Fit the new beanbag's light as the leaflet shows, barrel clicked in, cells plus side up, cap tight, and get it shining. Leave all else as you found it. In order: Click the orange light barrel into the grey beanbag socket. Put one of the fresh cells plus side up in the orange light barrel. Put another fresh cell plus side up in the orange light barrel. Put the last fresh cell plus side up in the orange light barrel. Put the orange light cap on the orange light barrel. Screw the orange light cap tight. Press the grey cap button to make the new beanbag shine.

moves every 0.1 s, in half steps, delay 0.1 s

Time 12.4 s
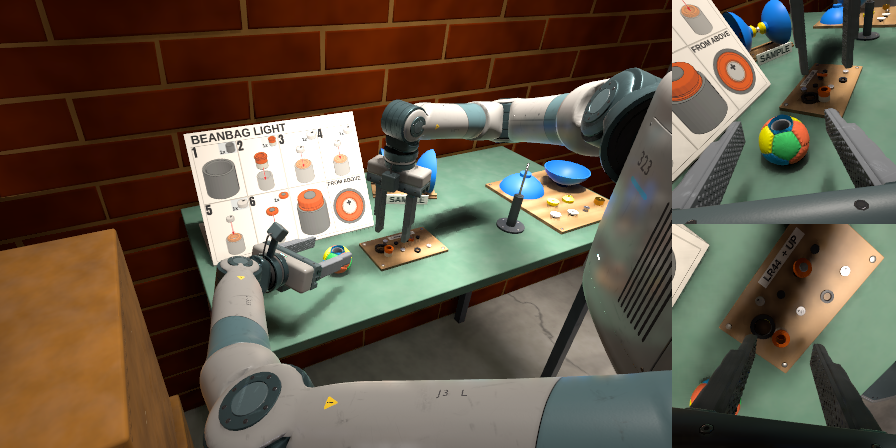C533 R534639448501600500581499441056e606585492 L499637431556531577581500441084e488593300

R500530500
R498542499
R498542499
R499536497
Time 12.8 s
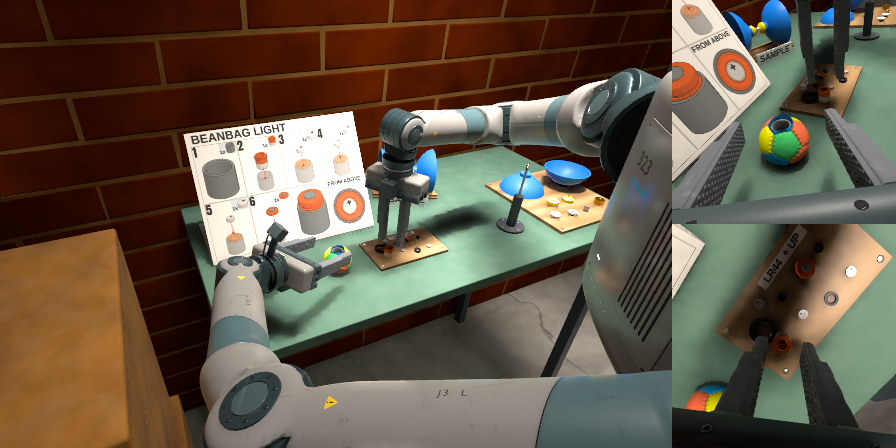C533 R534645448501600500581499441034e606587491 L499637431556531577581500441084e488593300

R501528498
R501516498
hold
hold
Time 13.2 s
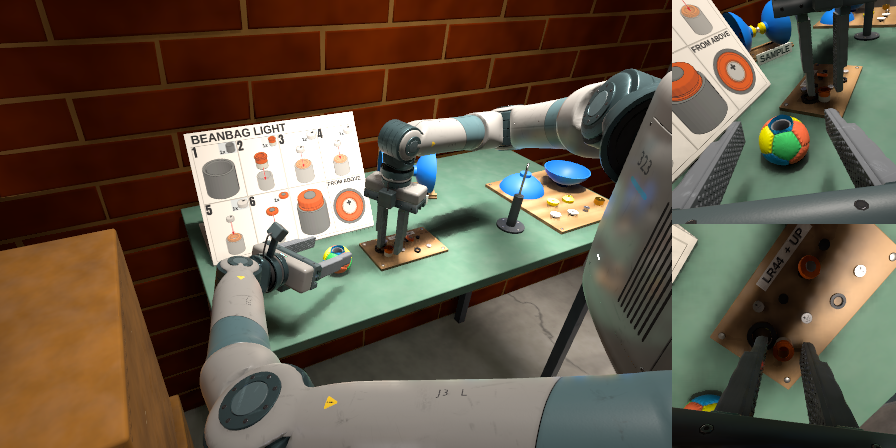C533 R534650448501600500581499441034e607589490 L499637431556531577581500441084e488593300

R503498499501500503479
hold
hold
R501496496500500500500
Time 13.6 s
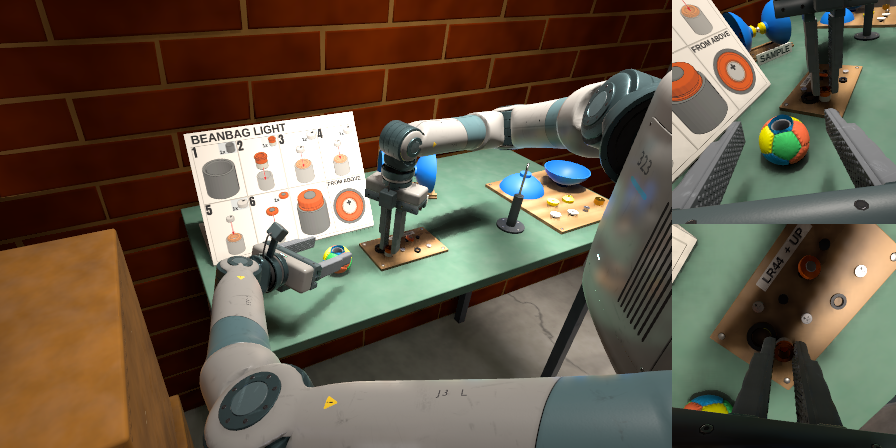C533 R534650448500600500581500441019e607589491 L499637431556531577581500441084e488593300

hold
R501498498500500500494
hold
R503498499
hold
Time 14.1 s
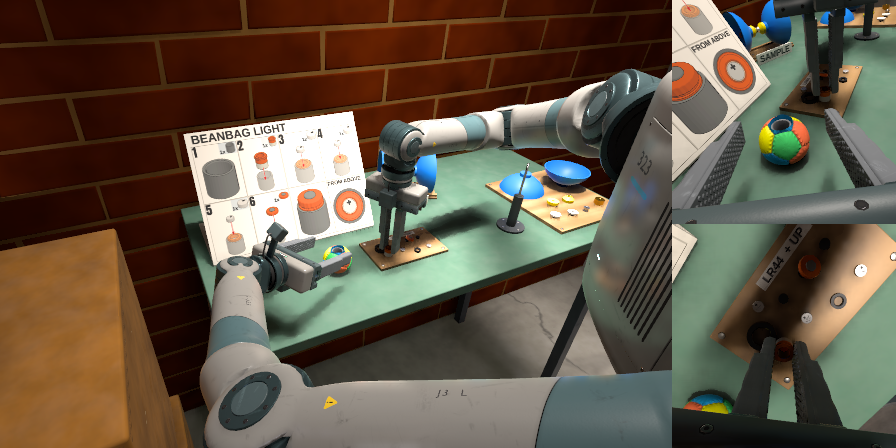C533 R534650448500600500581500441019e607589491 L499637431556531577581500441084e488593300

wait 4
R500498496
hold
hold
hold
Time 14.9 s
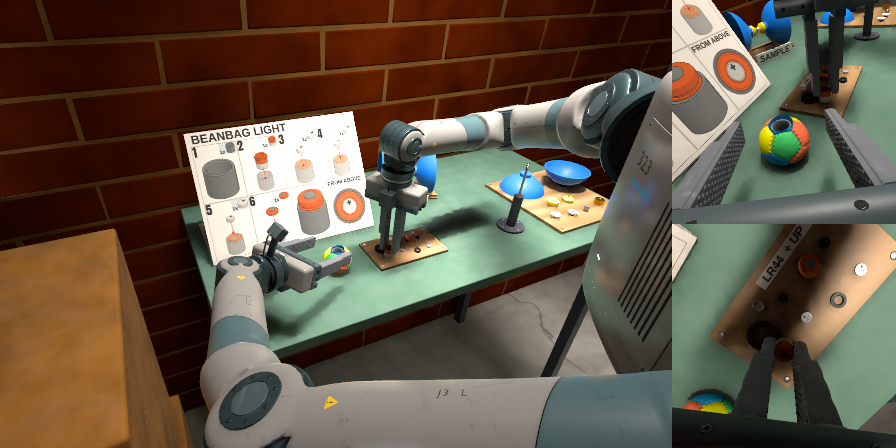C533 R534650448500600500581500441019e607589490 L499637431556531577581500441084e488593300

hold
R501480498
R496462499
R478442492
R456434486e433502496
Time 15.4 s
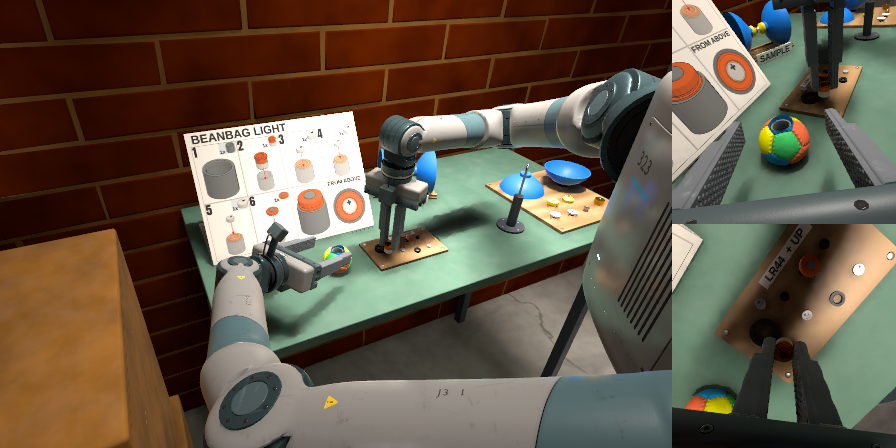C533 R533646448500600500581500441019e607588491 L499637431556531577581500441084e488593300

R427440477e401506491
R403454473e381498488
R394472469e380492485
R398484471e389486482
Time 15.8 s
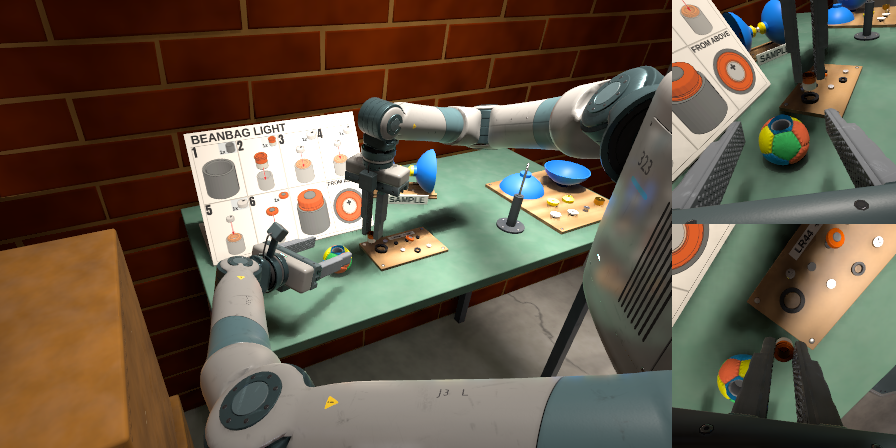C533 R520637445500600500581500441019e592589489 L499637431556531577581500441084e488593300

R419494476e416482486
R444496484e441480491
R470498489e469484497
hold
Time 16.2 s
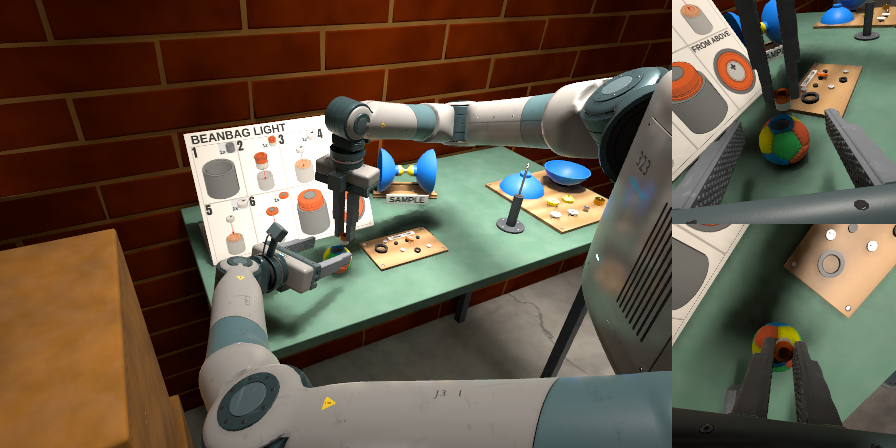C533 R506636441501600500581500441019e576586487 L499637431556531577581500441084e488593300

hold
hold
R493504491
R487510484
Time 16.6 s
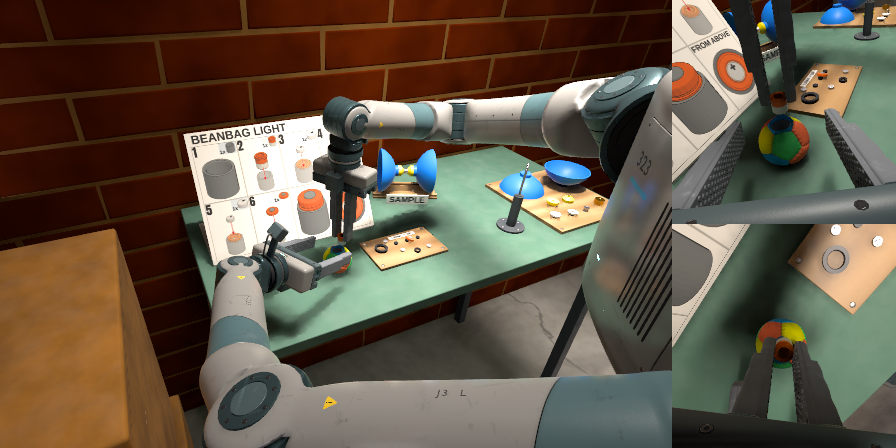C533 R506636441500600500581500441019e575585487 L499637431556531577581500441084e488593300

R487516482
R492516486
R496518492
R499518497
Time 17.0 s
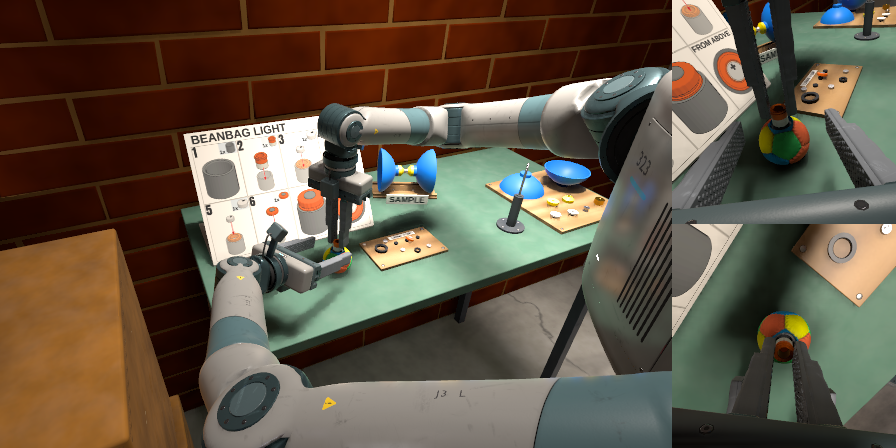C533 R503639438500600500581500441019e572587485 L499637430556531577581500441084e488593300

R503520499
R503520497
R501514496
hold
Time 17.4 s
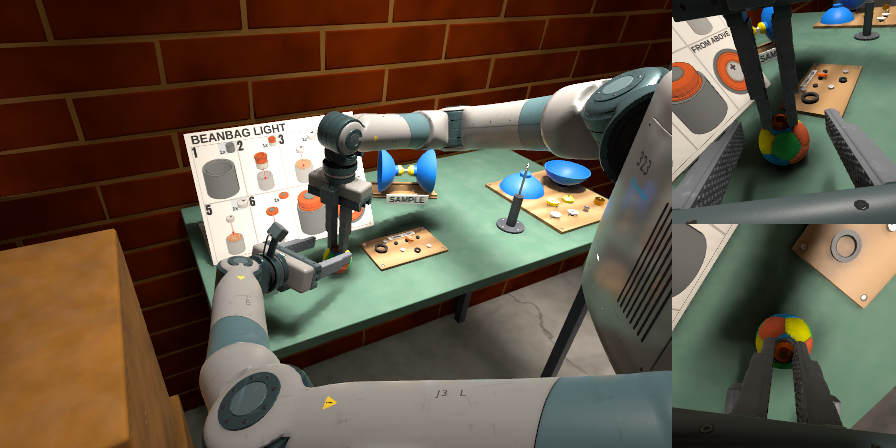C533 R503643438500600500581500441019e573588485 L499637431556531577581500441084e488593300

hold
hold
R503498499500500500510 L507500498506500496460
L511504498509500493460
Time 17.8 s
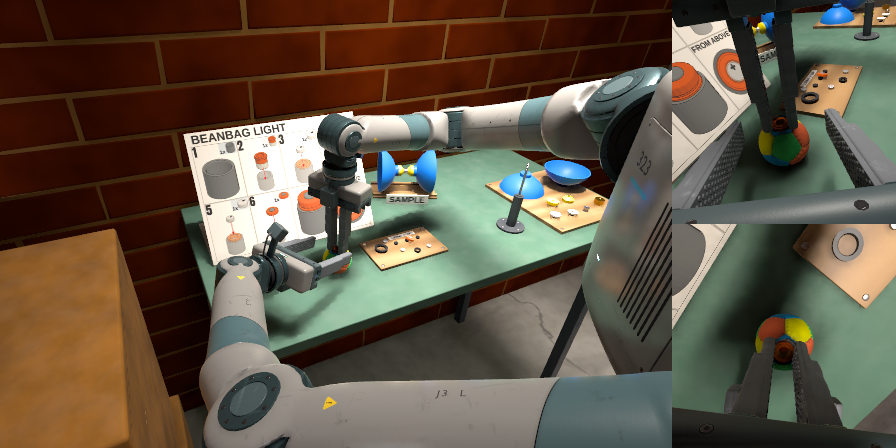C533 R503643438500600500581500441019e573589485 L499637431556531577581500441084e488593300

R503506499 L518506498512500490460
R501512498 L518504498514500490489
R503518499 L520504499514500490500
R503522499 L517504500514500492500
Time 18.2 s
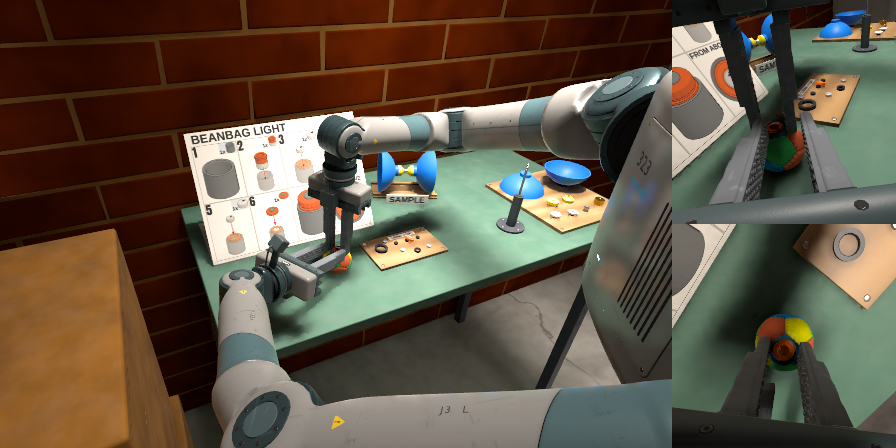C533 R503644438500600500581500441029e573589485 L502638431557522579581500441034e491599300

R503526499 L515504499512500492500
R504528500 L515504499512500492500
hold
hold
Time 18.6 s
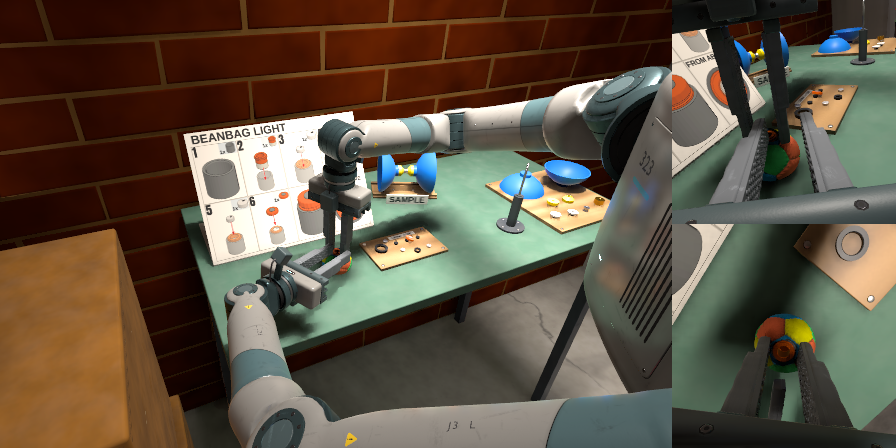C533 R503646438499600500581500441029e574590485 L505639431558513580581500441034e495605301

hold
hold
R503518497501500498490
R503518497501500498490
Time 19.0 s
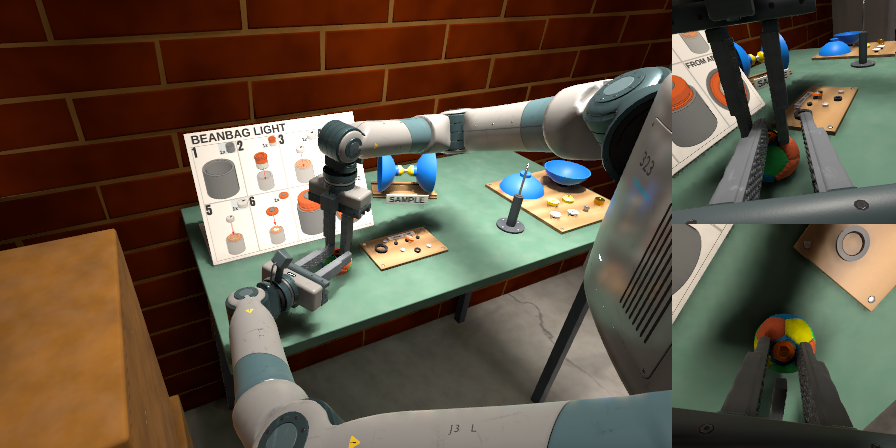C533 R503647439499600500581500441027e574590485 L505639431558512580581500441034e496607301

R504516500501500498490
R504516500
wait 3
R505514498 L511500510
R503510497 L519500522
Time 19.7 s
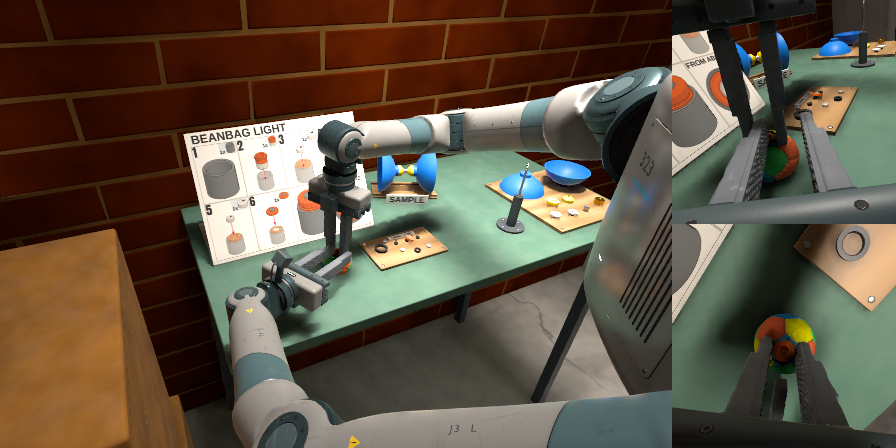C533 R503647438500600500581500441025e574590485 L505639431558513580581500441034e496607301

R503506499 L528500534
R504504500 L529502536
R504504500 L522508527
R505504498 L513516516
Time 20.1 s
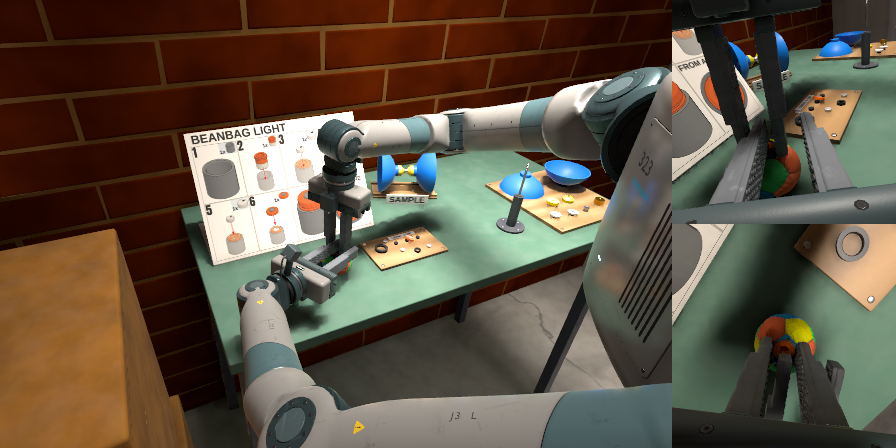C533 R503646439500600500581500441025e574590485 L509640437558512580581500441034e498607305

L507520505
R503506497 L503522499
L501522498
L501526498
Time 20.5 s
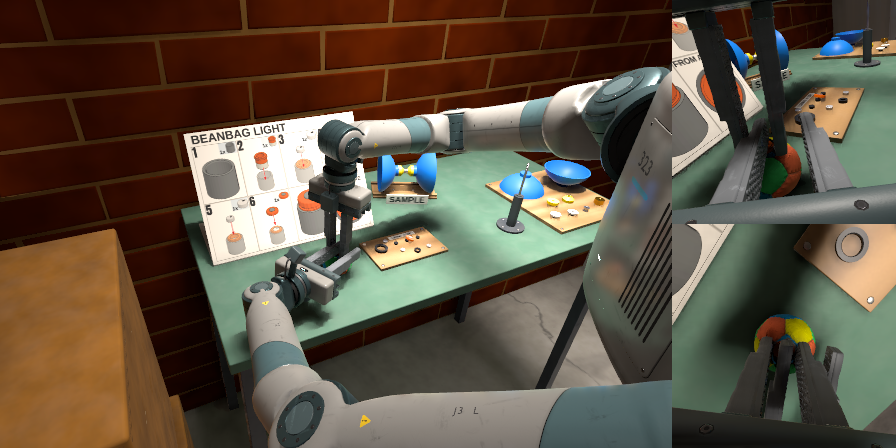C533 R503646439500600500581500441025e574590485 L510642438559512580581500441034e500609308

L499524497
L499524497
hold
hold
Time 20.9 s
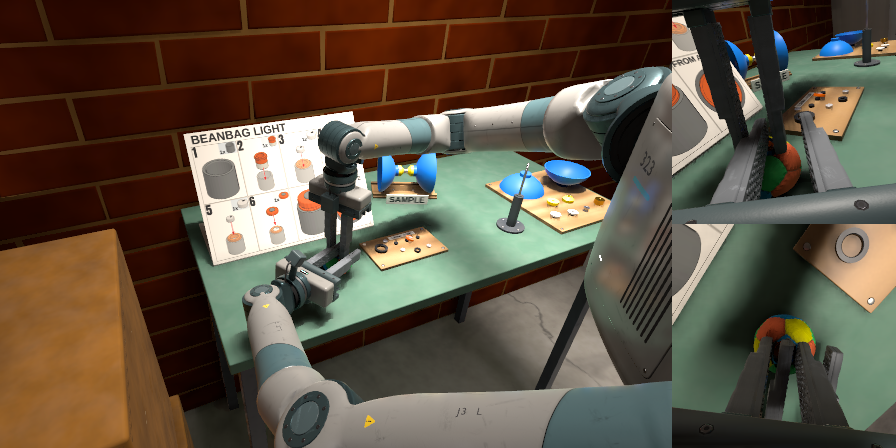C533 R503647439500600501581501441025e574590485 L510643438559510580581501441033e501610309

L499520497
L499518497
R501498496 L499508497
R501496496 L499496497
R501494496 L500484496
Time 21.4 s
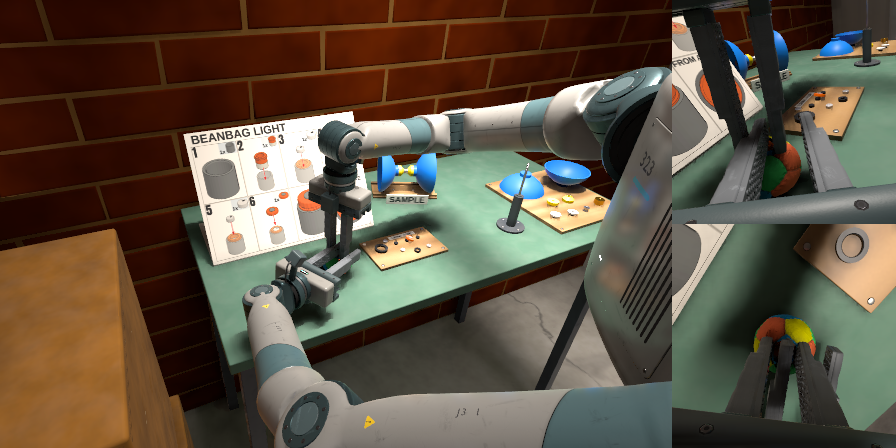C533 R503647439500600500581500441025e574590485 L510643438559511580581501441034e501610309

R501494496 L496472492
R503492497 L488470481498500499500
R503492497 L478476466e478482473
L473488458
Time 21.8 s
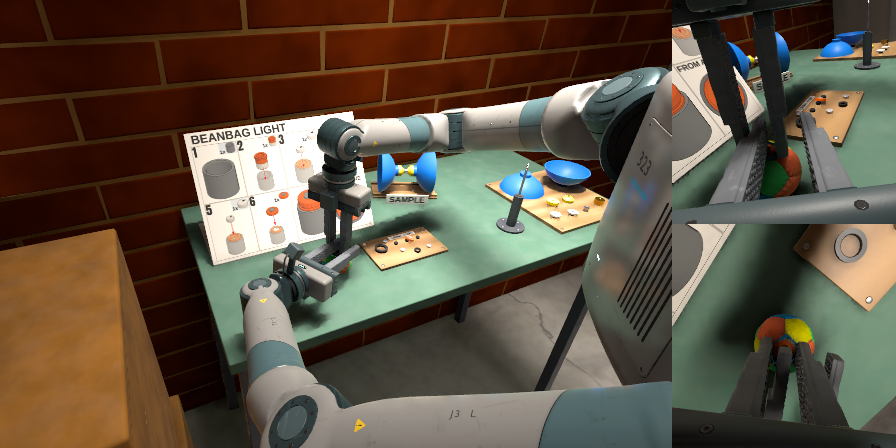C533 R503645439500600500581500442025e573589485 L509639437558512580581500441034e499608306

R501494496500500500510 L472492460
R501496496500500500506 L475498476497500503500
R501494498 L480502497494500504540
R503490499 L482508513491500507540
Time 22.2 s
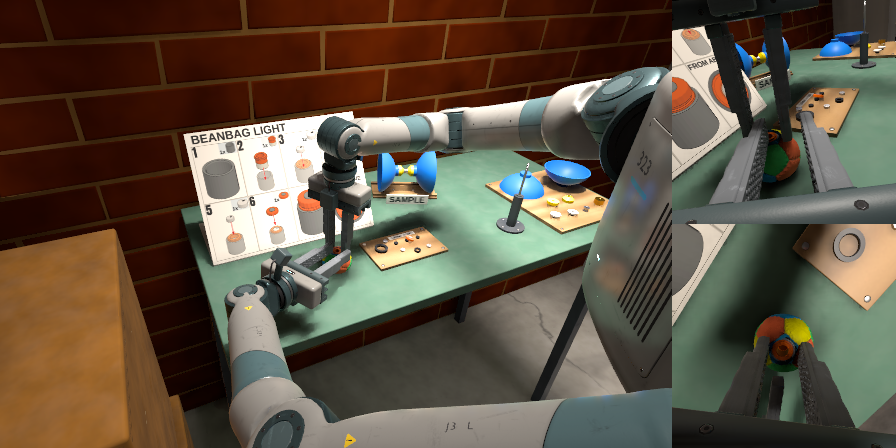C533 R503645438500600500581500441031e573589485 L504638431558513580581500441034e496606301

R503482499 L486514520488500508540
R504470500 L494522523488500510510
R513460500 L505530525488500510500
R539464510500494500500 L516542527486500510500
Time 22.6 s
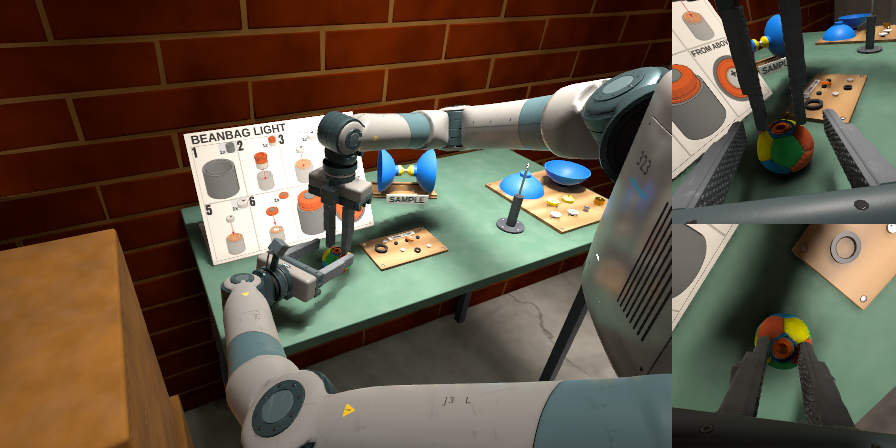C533 R504642439500600500581500441031e573588485 L501642435557522579581500441080e495602306

R571476520500486500500 L521546529486500510500
R600490531500480500500 L522544527490500509500
R612502533500480500500 L519536522
R615514534500480500500 L515520512
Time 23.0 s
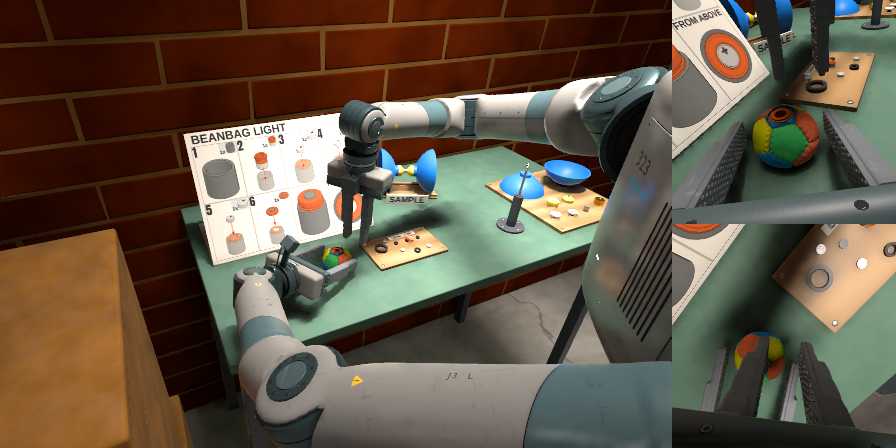C533 R516638443500600500586500448031e582583490 L504649440556530577581500441080e497601313

R612524533500482500487 L507508503497498501475
R604530530501482498500
R594534528501484498500 L501498496500500500500
R573530521499488497500
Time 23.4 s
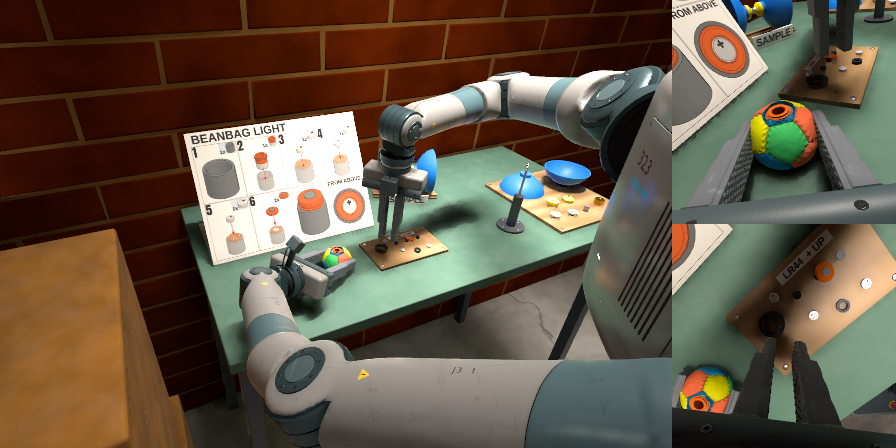C533 R534642449500600500591501458018e603571496 L506651442556531577581500441057e499602315

R554522516498492499500
R530510507
R514504503
hold
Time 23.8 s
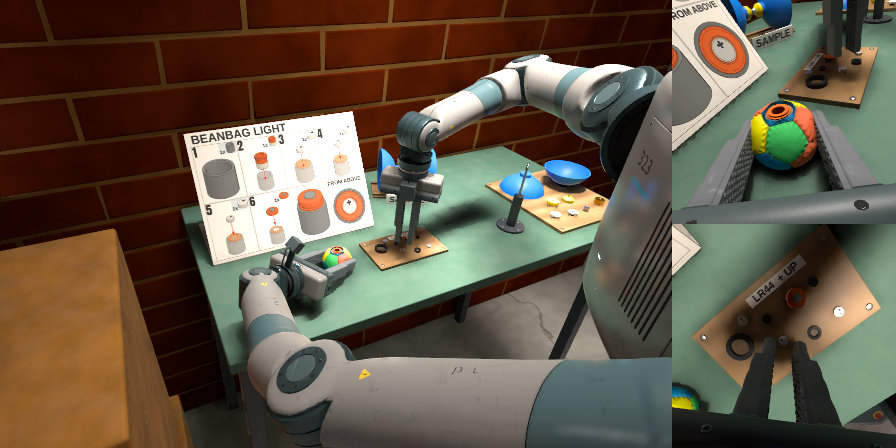C533 R543646452500600500593500463018e613563497 L505651442556531577581500441057e499602315

hold
hold
hold
R501508498
R501518498
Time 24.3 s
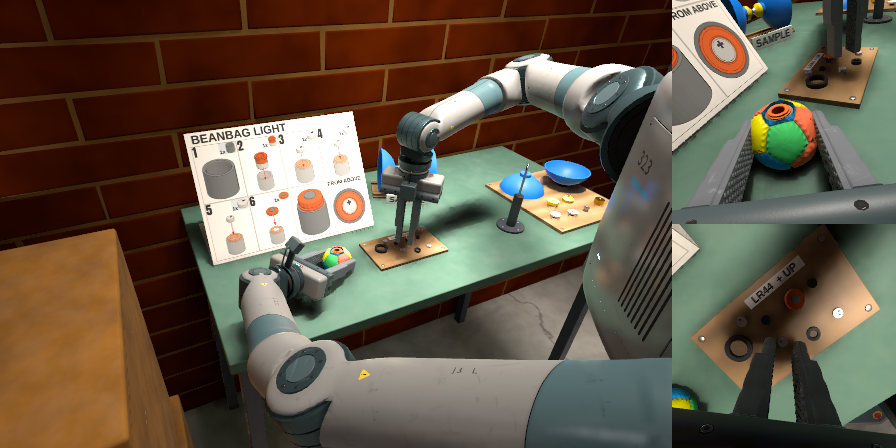C533 R543647452500600500593500463018e613562497 L505651442556531577581500441056e499602315

R501526498
R501526498
R501522498
R501518498
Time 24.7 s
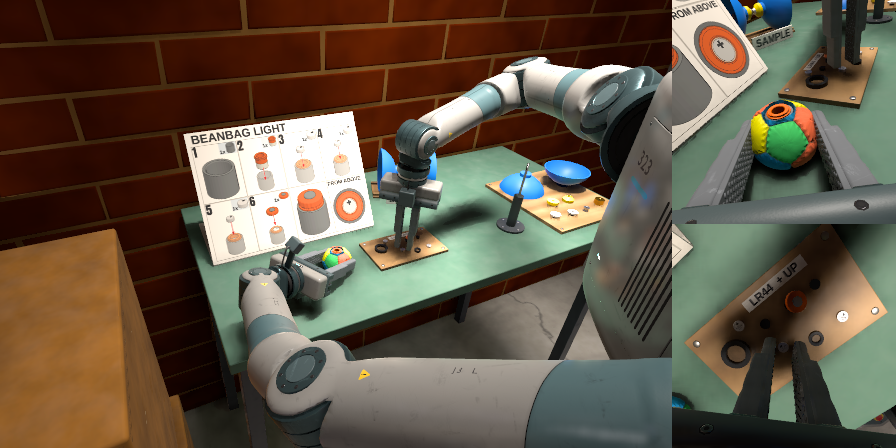C533 R543651452500600499593500463018e613564497 L505651442556531577581500441056e499602315

hold
R501504498
hold
R503500499502500501491
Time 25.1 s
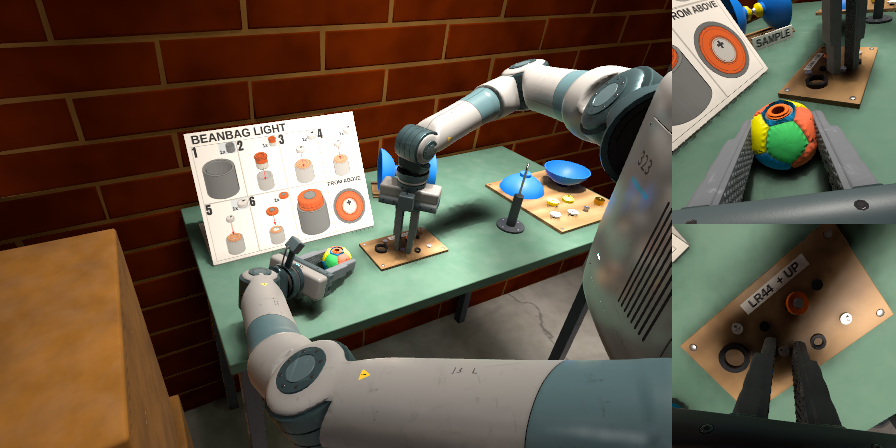C533 R543653452500600500593500462018e612565497 L505651442556531577581500441056e499602315

hold
hold
hold
hold
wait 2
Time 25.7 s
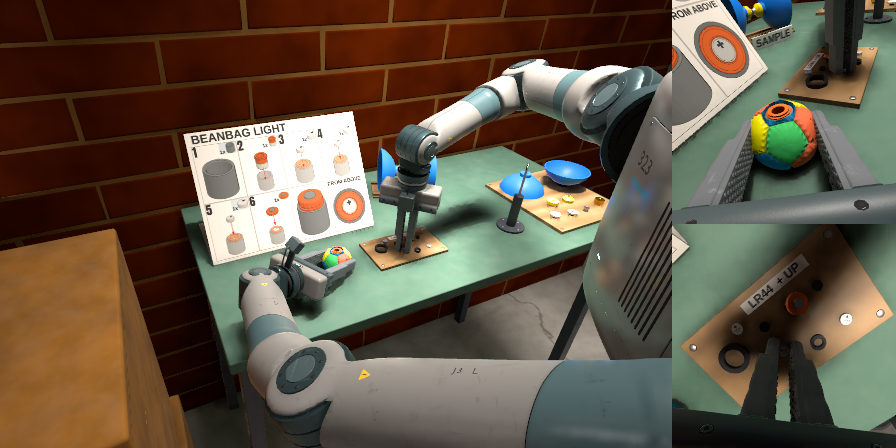C533 R543653453500600500593500462011e612565497 L505651442556531577581500441056e499602315

hold
R501482498
R495464496
R478442492500504500500
R455430483500510500500
R430432476500514500500
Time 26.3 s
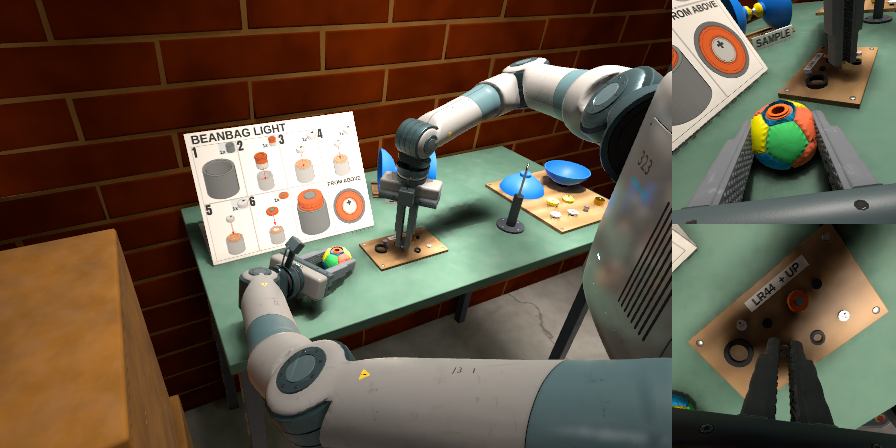C533 R542648452500600500592500462011e612565497 L506651442556531577581500441056e499602315

R409440470500518500500
R395458467500520500500
R389474465500520500500
R389490465500520500500
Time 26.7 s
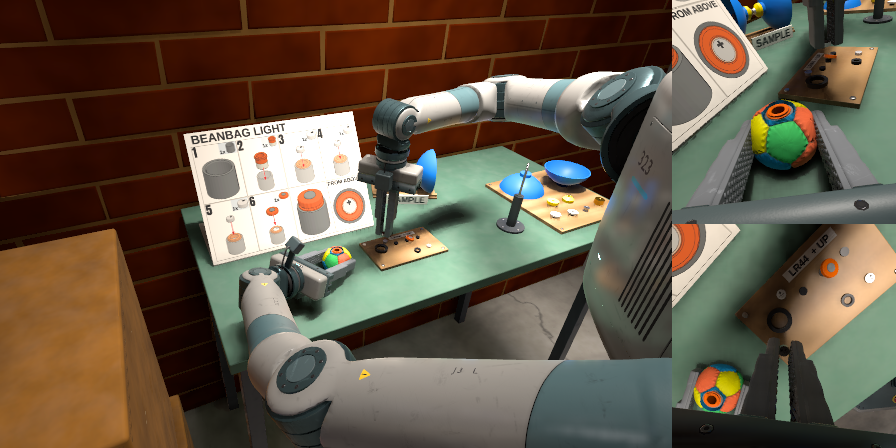C533 R527638448500600500588500453011e598574495 L505651442556531577581500441056e499602315

R397496466502518501500
R419500472502514501500
R443498481502510501500
R470498489
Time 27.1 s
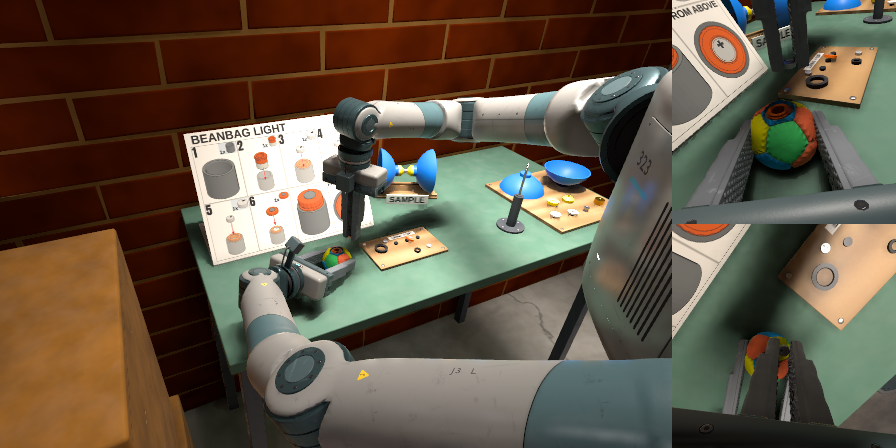C533 R509637442501600500582499443011e579585488 L505651442556531577581500441056e499602315

hold
hold
hold
R495506492498500499500
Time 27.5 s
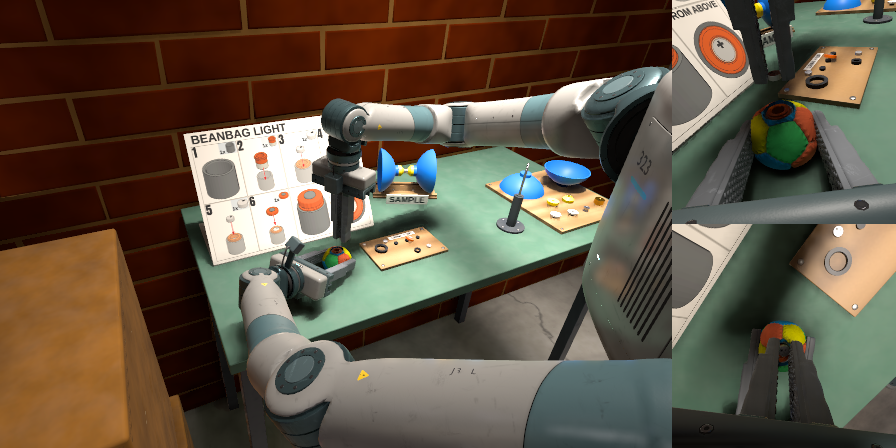C533 R505637441500600500581500441011e575586486 L505651442556531577581500441056e499602315

R490514488494500498500
R488520485491500495500
R490520486491500495500
R493518489
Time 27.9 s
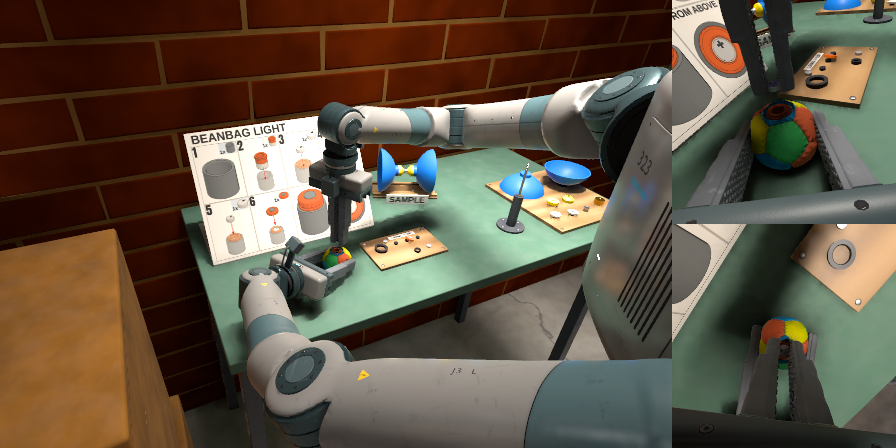C533 R504639440502600497581497441011e573588485 L505651442556531577581500441056e499602315

R496514492
R500508496
hold
hold
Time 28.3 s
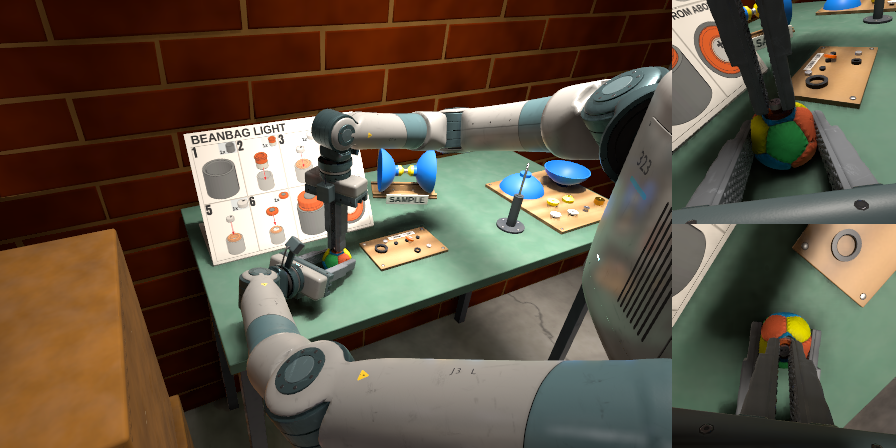C533 R503642439504600495581494442011e573589484 L505651442556531577581500441056e499602315

hold
R503498497
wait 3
R501502496
R501504496
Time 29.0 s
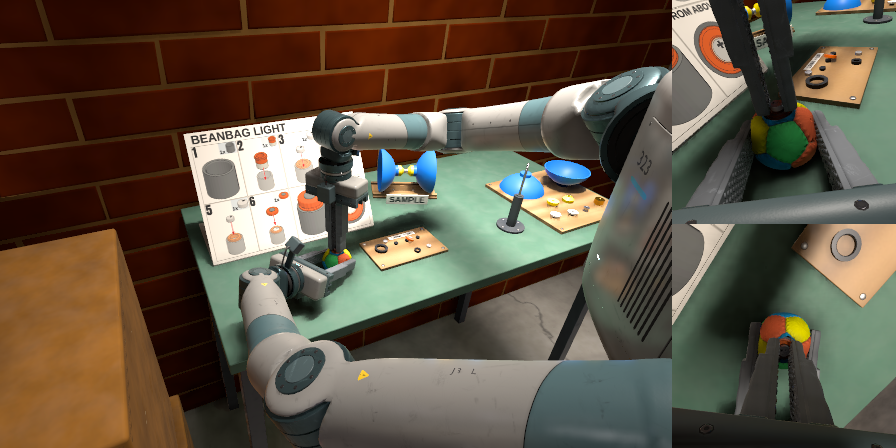C533 R503643439503600495581494442011e573589484 L505651442556531577581500441056e499602315

R501506496
R503506499
hold
R503502499
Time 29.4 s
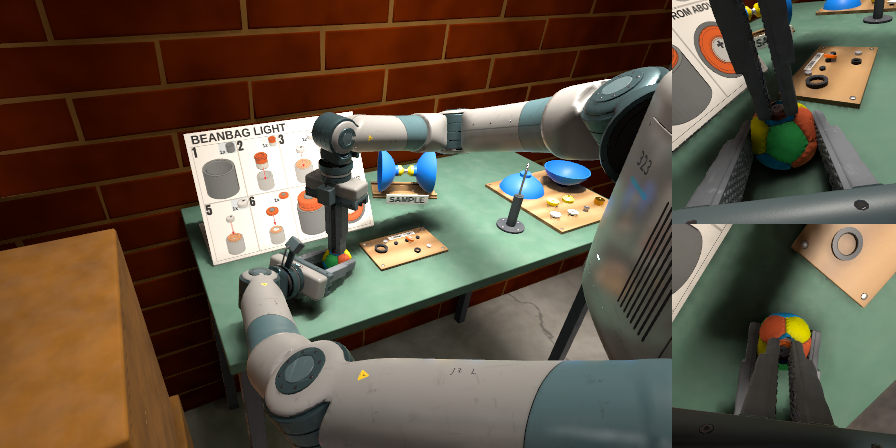C533 R503644439503600495581494442011e573590484 L505651442556531577581500441057e499602315

L501498498
hold
hold
R501498498
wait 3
R501498498
hold
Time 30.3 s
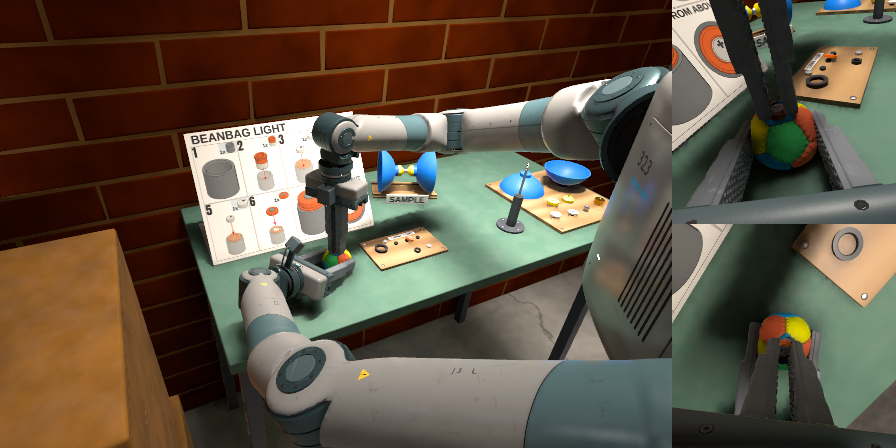C533 R503644439503600495581494442011e573590484 L505651442556531577581500441057e499602316

hold
hold
R503498499500500500505
R503500497500500500503
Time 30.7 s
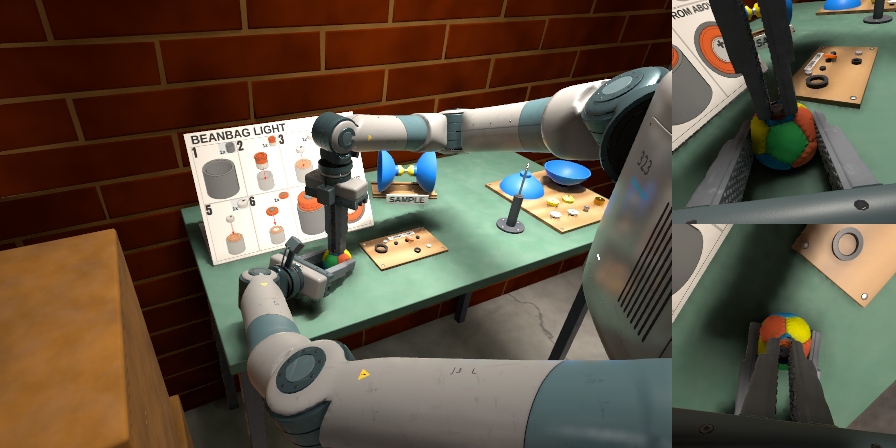C533 R503644439503600495581494442011e573590484 L505651442556531577581500441056e499602316

hold
hold
hold
R501496498
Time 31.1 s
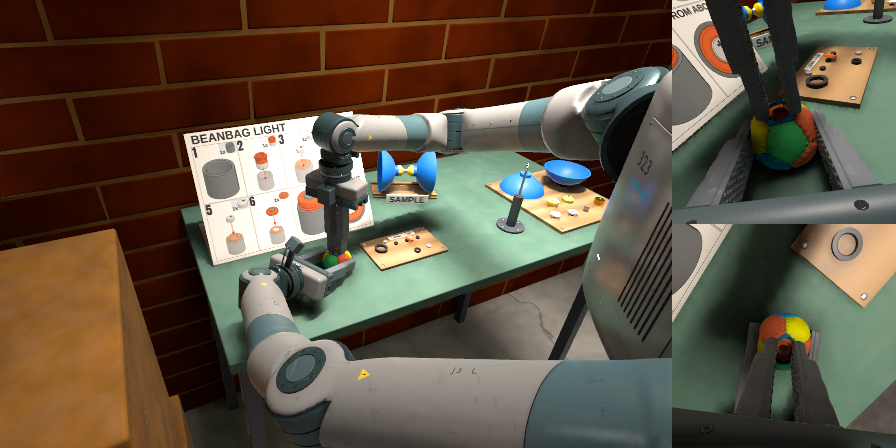C533 R503644439503600495581494442016e573590484 L505651442556531577581500441057e499602316

R501492498
R505480498500500500504
R511466500e499480508
R535462509502500501500e523456525
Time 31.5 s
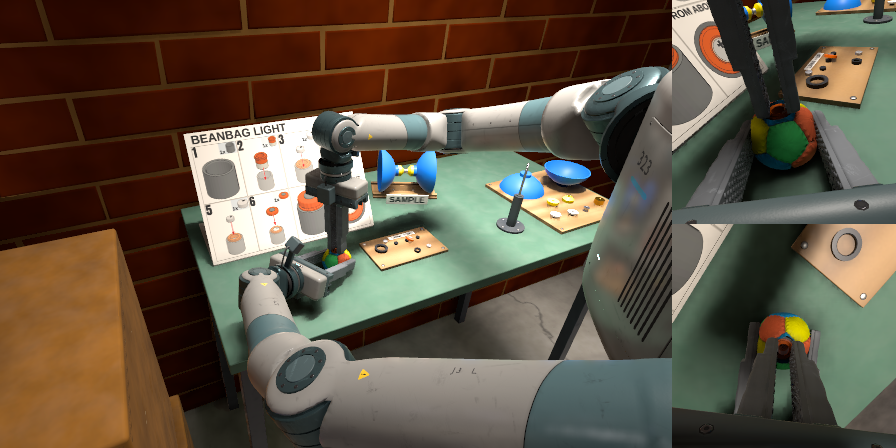C533 R503643439504600495581494442018e573589484 L505651442556531577581500441056e499602316

R569472521504502501500e559448537
R602484529e597444544
R622494534504502501500
R627500537
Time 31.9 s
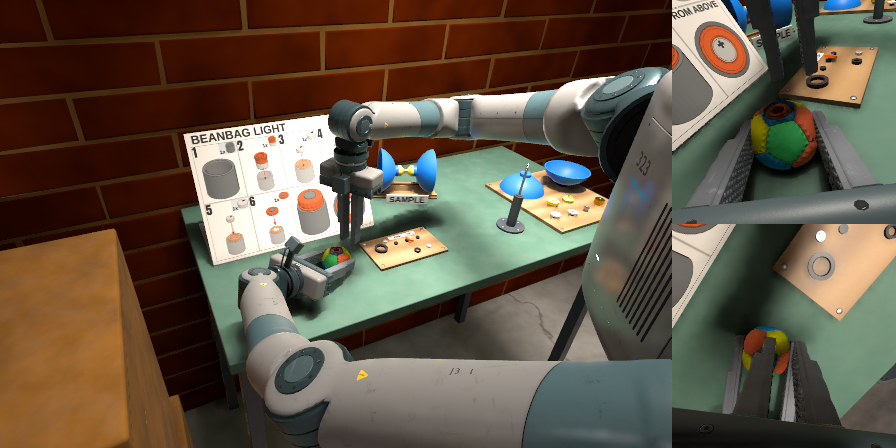C533 R513638442503600496581496441018e582581490 L505651442556531577581500441056e499602316

R627506537504500501500
R625514536
R623520535502502501500
R620526534502502501500
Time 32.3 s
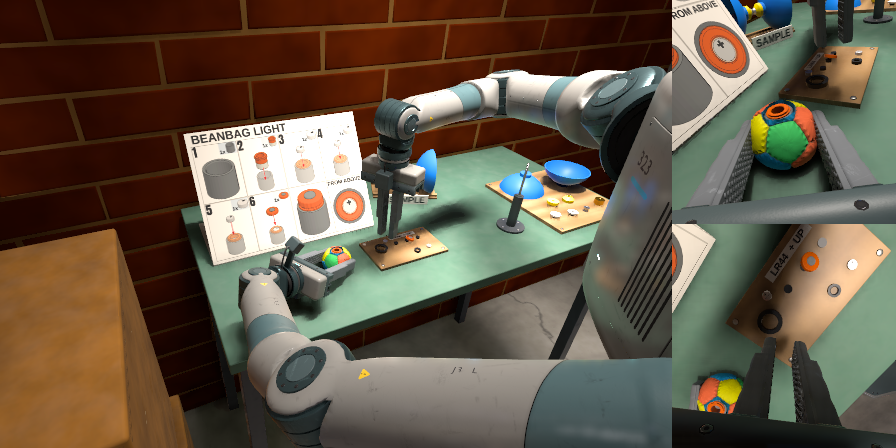C533 R534639449501600499580498441018e604568496 L505651442556531577581500441056e499602316

R616530532
R597528525502500501500
R574522519
R545512510
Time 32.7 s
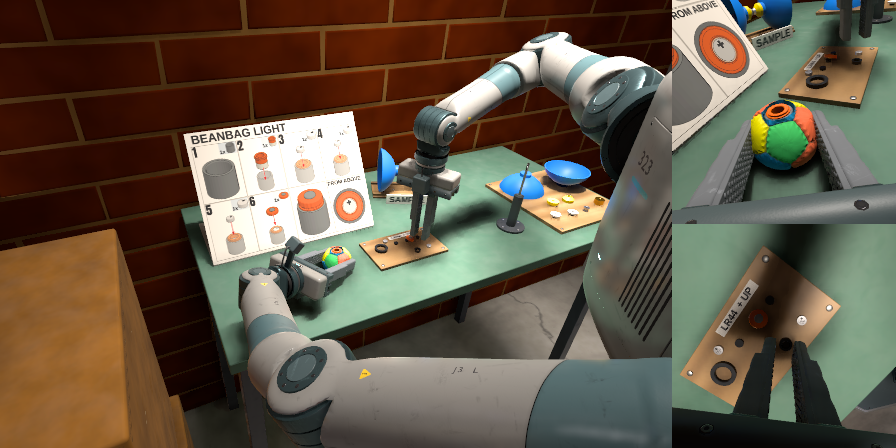C533 R554645455500600500580499440018e622549497 L505651442556531577581500441056e499602316

R524506505
hold
R503498499
hold
